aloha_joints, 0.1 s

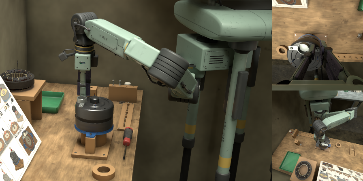R joints -59 116 66 118 56 97 -45, 586 -59 183, 0 0 -100, -36 -93 0, 14. Torso joints 598. Base. Camera 953 1373 768, -34 -87 -36, -94 34 6
[-1.024, 2.019, 1.154, 2.055, 0.979, 1.693, -0.792, 0.12, 0.598, 0.000, 0.000, 0.000]

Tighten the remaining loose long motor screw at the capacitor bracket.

[-1.026, 2.018, 1.155, 2.057, 0.979, 1.691, -0.798, 0.12, 0.598, 0.000, 0.000, 0.000]
